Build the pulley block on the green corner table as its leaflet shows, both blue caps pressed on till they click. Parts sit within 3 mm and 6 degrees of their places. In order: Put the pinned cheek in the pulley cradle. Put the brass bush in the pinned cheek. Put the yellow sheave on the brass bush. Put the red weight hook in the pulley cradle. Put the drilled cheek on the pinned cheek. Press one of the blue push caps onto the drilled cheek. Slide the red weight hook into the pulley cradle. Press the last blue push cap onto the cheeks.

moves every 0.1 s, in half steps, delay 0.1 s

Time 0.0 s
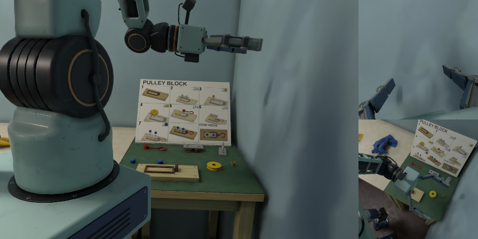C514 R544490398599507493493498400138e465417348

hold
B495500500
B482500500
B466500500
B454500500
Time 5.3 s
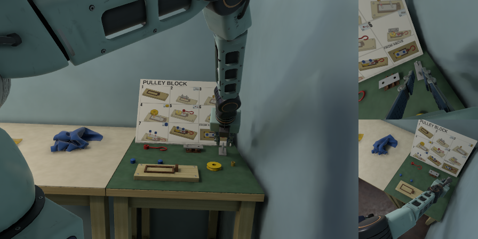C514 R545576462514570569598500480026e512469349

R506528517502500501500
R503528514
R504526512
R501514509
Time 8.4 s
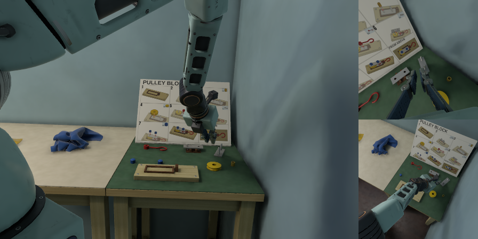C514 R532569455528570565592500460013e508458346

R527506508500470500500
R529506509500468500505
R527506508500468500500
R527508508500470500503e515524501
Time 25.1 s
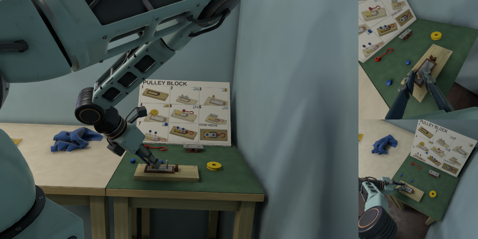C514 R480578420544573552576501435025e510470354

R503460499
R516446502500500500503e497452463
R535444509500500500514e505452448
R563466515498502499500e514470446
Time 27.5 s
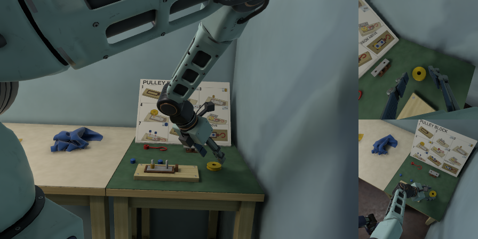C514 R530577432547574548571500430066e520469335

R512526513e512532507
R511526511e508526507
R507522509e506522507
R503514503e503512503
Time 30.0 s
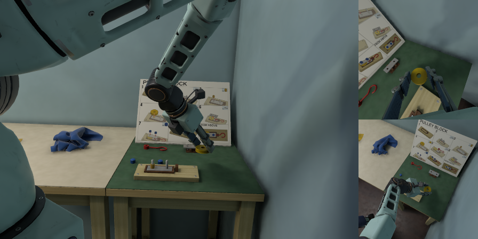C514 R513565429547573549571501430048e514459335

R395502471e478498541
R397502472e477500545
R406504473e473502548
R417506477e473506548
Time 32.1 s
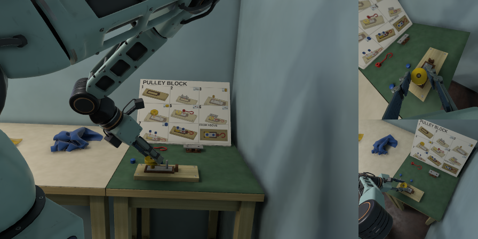C514 R480573420549572548570500429048e505465356

R500510500
R500512500
R500512500
R500510500
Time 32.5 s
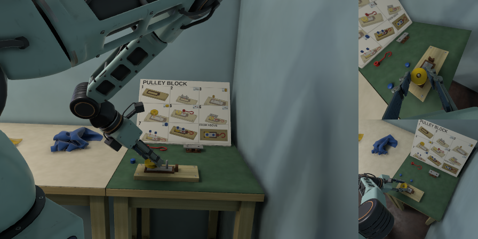C514 R480576420549572548570500429048e505467357

R500510500
R500512500e507514503
R500508500
hold
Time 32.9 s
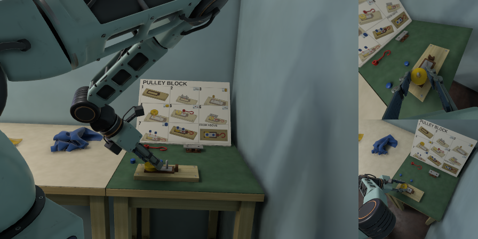C514 R480578420549572548570500429048e506469358

hold
R500502500500500500510
hold
hold
hold
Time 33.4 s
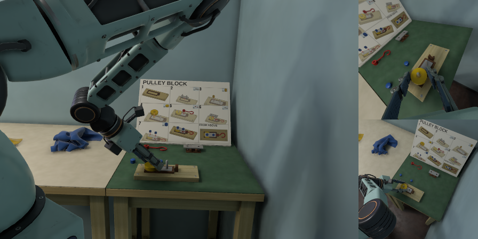C514 R480578420549572548570500429059e506470358

hold
hold
R500478500
R499456504
R492444521500502500497e486460486
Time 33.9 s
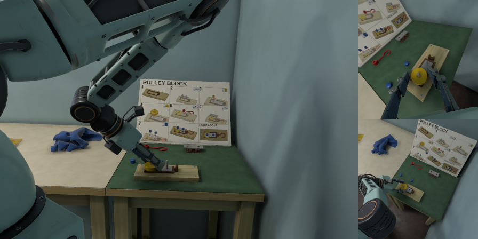C514 R480573420549572549570500429059e505465356

R486444544498506499500e477472504
R477468572500516500493e462504543
R470494591500522500489e451534573
R467508599500524500500e443550583
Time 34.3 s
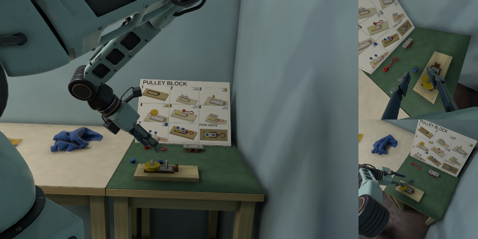C514 R476566432553573544564500423049e498466364

R466508601502524501494e436552578
R466508601503524499500e429554574
R468510597503524499497e423554567
R469516593502522501500e421562562
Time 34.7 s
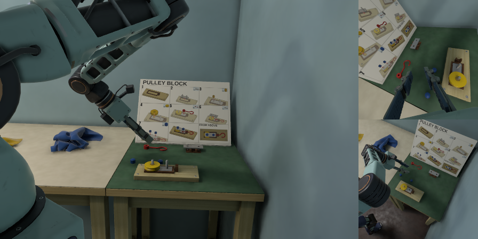C514 R468568456561573531546499411036e482478380

R471522587502520501500e420564553
R480524563503516499500e435554537
R488520538503510499500
R496514522503504499500
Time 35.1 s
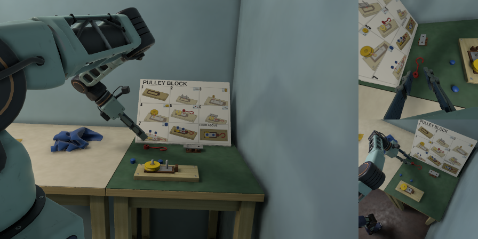C514 R463573470565573522534499406036e467490389

R499508513503502499500
R500504506
R499502502
hold
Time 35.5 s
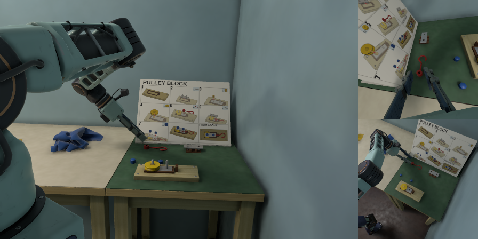C514 R463574472565572522532499405036e465491390

hold
R508512501
R516524504502498501500
R518530505
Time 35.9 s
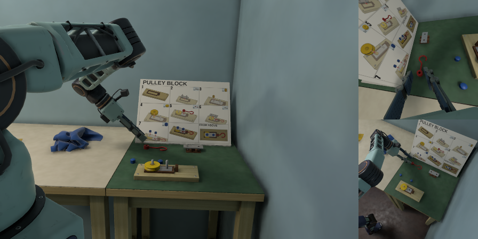C514 R464576472565572522532500405036e466493390

R516528504
R513526505
R511522504
R506512502
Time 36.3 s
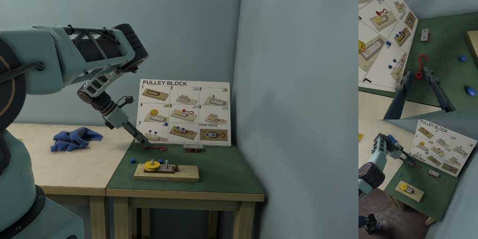C514 R468582473565572523533500406036e467496390

hold
hold
R500500500500500500477
hold
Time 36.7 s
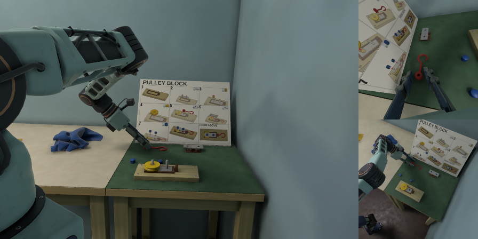C514 R468583474565572523533500406032e467496390

hold
hold
hold
hold
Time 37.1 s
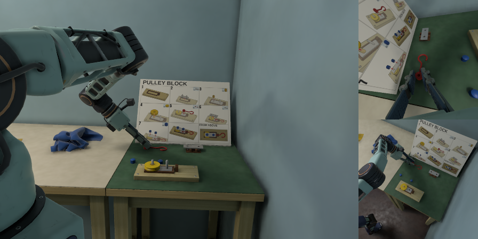C514 R468583473565572523533500406020e467496390

R500500500500500500493
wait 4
R500480500e505492498
R501458498e511478493
R507434488e522458487
R513426471e533444480
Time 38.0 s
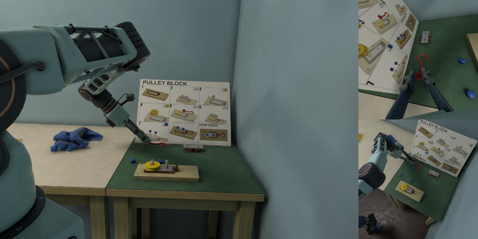C514 R469572472565572524534501406020e469491389

R524440447501500498500e548436469
R535466424e559444463
R540486411499500497500e563456458
R541496409e557462457
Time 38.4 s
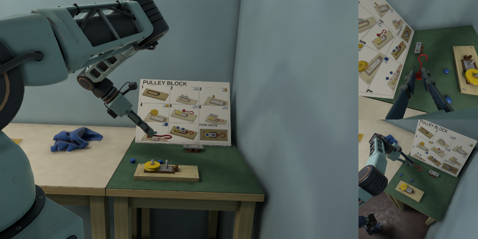C514 R475565457565571525535501406020e482478380

R542500407497502497500e551464457
R541502409497502497500e546468458
R542502407497500497500e545470455
R540502411499500497500e541470454
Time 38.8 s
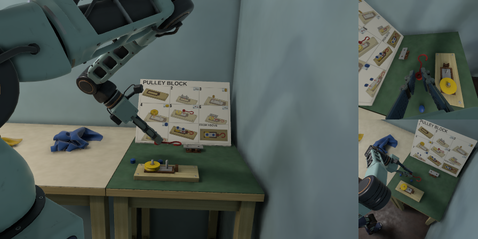C514 R484565437567570525535500406020e493470370

R535504419499502497500e533476459
R527508433e525486469
R520510452e519494479
R514512469498500499500
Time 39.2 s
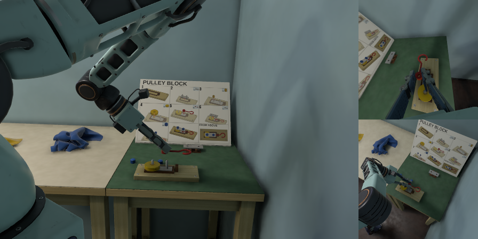C514 R490567422567569525535500406020e500466362

R508512484
R505508493
R501506496
hold
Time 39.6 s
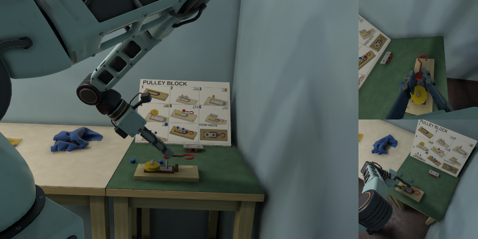C514 R491569420568569525535499406020e501466362

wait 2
R500502500
R500506500498500499500
R501510498
R499510497
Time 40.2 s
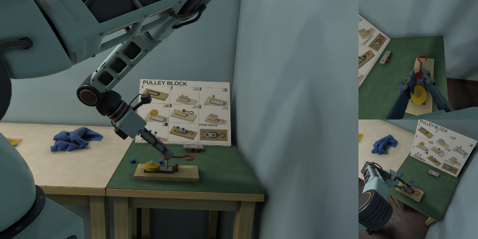C514 R491570420568570524535498406020e500467363

R500510500
R500510500
R500512500
R500510500
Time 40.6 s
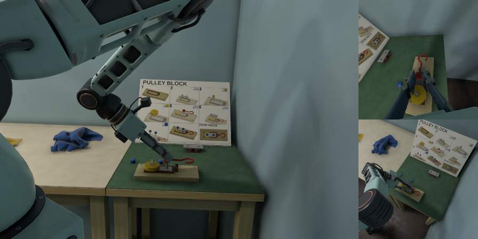C514 R491572420568570524535498406020e500469364

R500510500
R500512500
R500512500
R500510500
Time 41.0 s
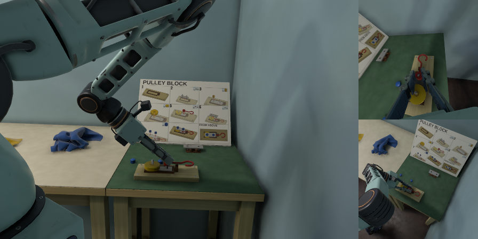C514 R491575420568569524535498406020e500471365

R500510500e502514505
R500510500
R500510500
R498508499
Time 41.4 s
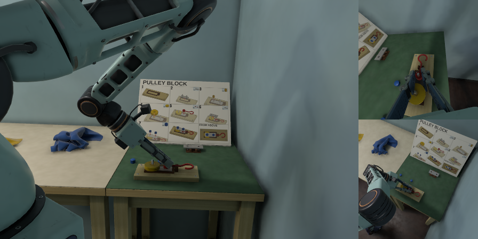C514 R491577420568569524535498406020e501473366

hold
hold
R500502500500500500512
hold
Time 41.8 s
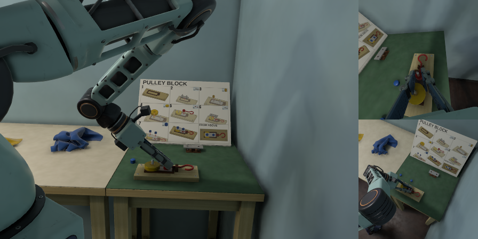C514 R491577420568569524535498406020e500473366

hold
hold
hold
hold
R500478500
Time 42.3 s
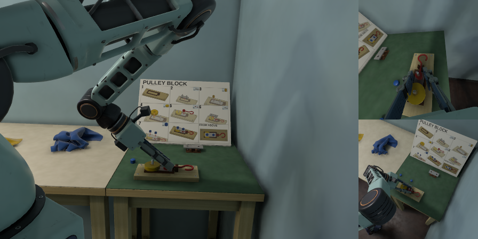C514 R491578420568569524535498406032e500473366

R501458503500500500503
R508444514500496500500e504462474
R515444527499492502509e508464467
R522462538499480502500e513472464
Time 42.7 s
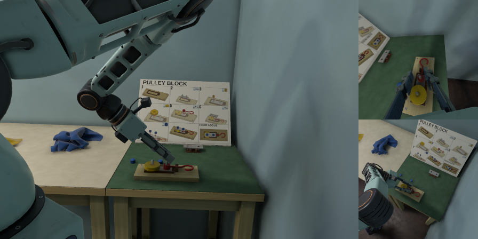C514 R492568422567569526537498407037e501465360

R523488545500470500512e519484467
R526502549500464500500e523494468
R528504549500464500513e525496467
R527502547499464502500e527496463
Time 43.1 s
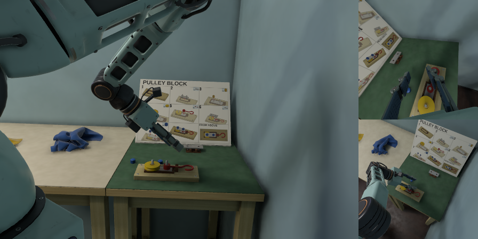C514 R499566433558570541559498420059e506463353

R526502549499462502513e527498463
R525502548502464501500e526500465
R525502548501464503513e524504466
R525504548499464502500e523506468
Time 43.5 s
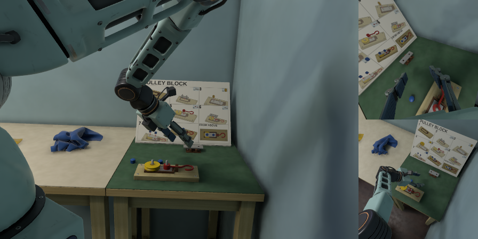C514 R503566442546571554577498436073e511463346

R526502549500462500512
R526504549501462503500
R525504546501464503508
R525508546499464502500
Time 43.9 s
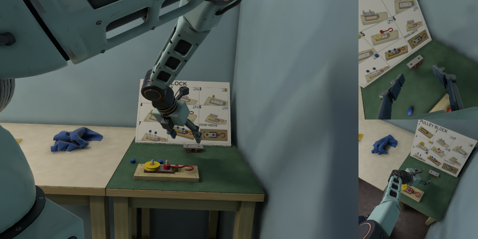C514 R509566453529571564591499459091e514464342

R523512547499464502500
R522516545501464503500
R523518541501466503500
R516516530500474500500
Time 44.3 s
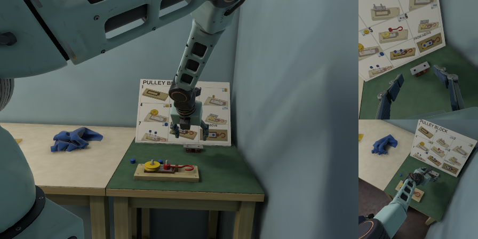C514 R515570463510572569599500486094e510464347

R509510521501484498500
R507508511500490500500
R506506507500494500500
hold
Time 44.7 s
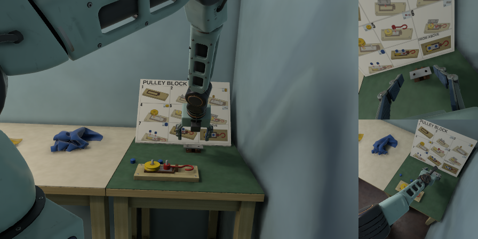C514 R517572467501572570600500498094e505462354

hold
hold
R501512509502500501500
R502524518
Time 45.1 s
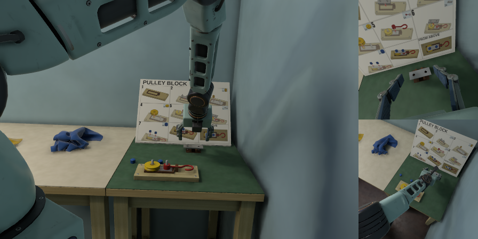C514 R517572467501571570600500499094e506464354

R504530519
R500528517500498500500
R499528515
R501522513
